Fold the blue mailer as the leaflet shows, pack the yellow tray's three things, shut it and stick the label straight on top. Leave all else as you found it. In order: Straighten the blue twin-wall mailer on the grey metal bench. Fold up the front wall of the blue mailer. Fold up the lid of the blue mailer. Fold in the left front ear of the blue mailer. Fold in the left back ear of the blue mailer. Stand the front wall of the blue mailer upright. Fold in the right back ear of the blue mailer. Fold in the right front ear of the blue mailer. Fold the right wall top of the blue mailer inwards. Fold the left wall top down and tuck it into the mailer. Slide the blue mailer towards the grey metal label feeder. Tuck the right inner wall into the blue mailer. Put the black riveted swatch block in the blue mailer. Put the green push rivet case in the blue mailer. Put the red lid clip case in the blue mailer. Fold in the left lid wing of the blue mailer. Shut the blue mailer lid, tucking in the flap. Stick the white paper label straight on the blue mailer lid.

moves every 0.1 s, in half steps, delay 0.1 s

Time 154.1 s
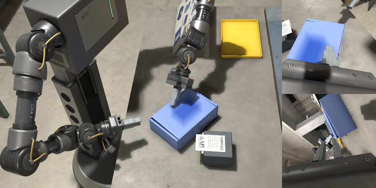C548 R471785468594515532478596520020e375741404 L506791491466568435427525564000e553716588

L497514501
L499506502
hold
hold
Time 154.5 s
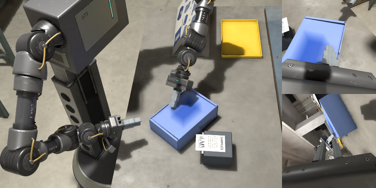C548 R471785468594515532478596520020e375741404 L506793491466568435427525564000e552718588

R515502490497498498505 L500480500
R534506478495494497500 L501458498502500501500
R558508459493488496500 L515436486506502506500
R571512449491486495500e554478474 L530430471512506511500
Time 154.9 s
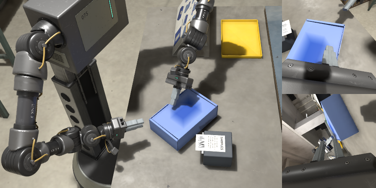C548 R475785466593514534479596517025e377741403 L506789491466568436427524564000e553716588

R580512440490484494500 L549434454518512517500e520422440
R582516441490484494500 L559446446522514522500e513428425
R583514439487484495500 L556456451520512521500
R581514443487484495500 L540468463516510516500
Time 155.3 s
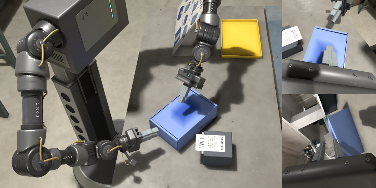C548 R490788455590513543482598509025e388737399 L515777483454571447430508571000e556703579

R582512441487484495500 L520480481508506509500
R581514443490484494500 L508492493
R580514440490484494500
R577514445490484494500
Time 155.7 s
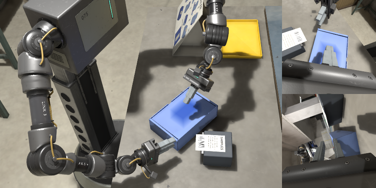C548 R506791443585513551486599499025e400736398 L519773479448570452432499574000e556698571

R566510453490488497500 L500500500
R548508465492492498500
R525504480
R508502493498498499500
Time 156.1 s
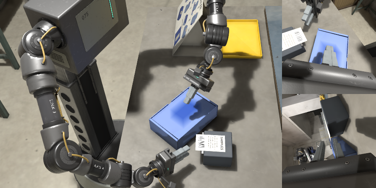C548 R518793435581514557489599493025e413737401 L519773479448570452432500574000e556698571

R500500500
hold
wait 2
R509502508
R522504515
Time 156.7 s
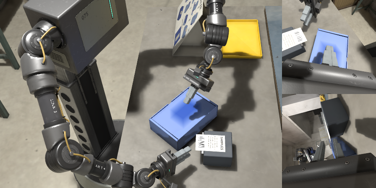C548 R519793435581513558489599492025e414737401 L519773479448570452432500573000e556698571

R533506523
R540508527499502502500
R540508527
R536504525
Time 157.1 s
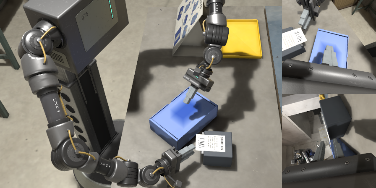C548 R524794438581514557489599492025e419739404 L519773479448570452432500573000e556698571

R522502515
hold
hold
R499500502498500499475
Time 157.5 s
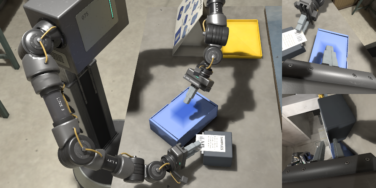C548 R529795442581514557488599492025e423740407 L519773479448570452432500573000e556698571

hold
R500500500500500500500
R500500500
hold
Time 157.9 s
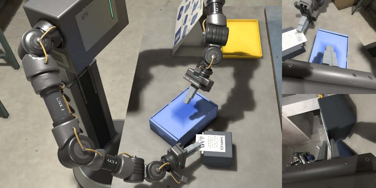C548 R529795442581514557488599492004e423740407 L519773479448570452432500573000e556698571

hold
hold
hold
hold
hold
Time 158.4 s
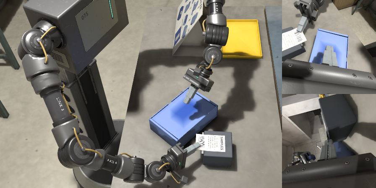C548 R529794442581513557489599492000e423740407 L519773479448570452432500573000e556698571

R499502502
R499492502
R499478502
R500456500e495464472
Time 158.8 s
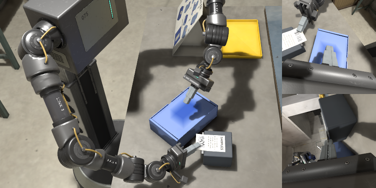C548 R529794442581514557489599492000e423740407 L519773479448570452432500573000e556698571

R499440497
R498440499
R498454499
R499474502
